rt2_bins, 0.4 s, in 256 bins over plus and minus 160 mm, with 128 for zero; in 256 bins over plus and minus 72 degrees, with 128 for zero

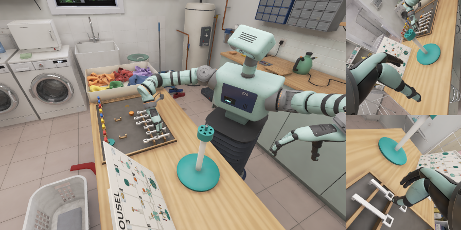R 518 -219 92, 0 1 -100, 43 90 1, 35, tips 13 15 104, 18 63 105, 4 64 106. L 502 293 309, 1 1 -100, -47 88 0, 81, tips 13 10 103, 18 -89 104, 3 -90 105. Base. Camera 935 231 647, -61 -51 -60, -66 75 2

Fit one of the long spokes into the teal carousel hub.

0 128 125 111 128 128 129 142 128 128 128 128 128 128 128 128 127 128 128 128 128 128 128 0 128 128 128 128 128 128 128 128 128 128 128 128
